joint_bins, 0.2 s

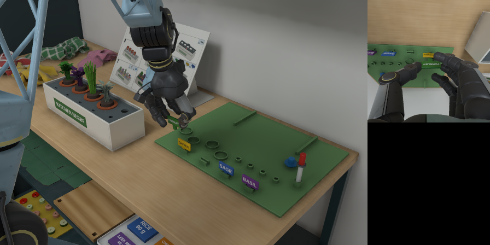R joints 16 17 12 122 -17 27 -54, 647 -77 145, 26 -9 -96, 45 89 3, 44, tips 0 -29 175, 30 20 175, 0 39 179, -30 19 175. Torso joints 504. Base. Camera -190 -374 662, 81 27 -51, 31 -95 0

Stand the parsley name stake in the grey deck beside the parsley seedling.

107 122 125 130 118 129 154 50 128 128 128 128 128 128 128 128 128 128 128 128 128 128 128 128
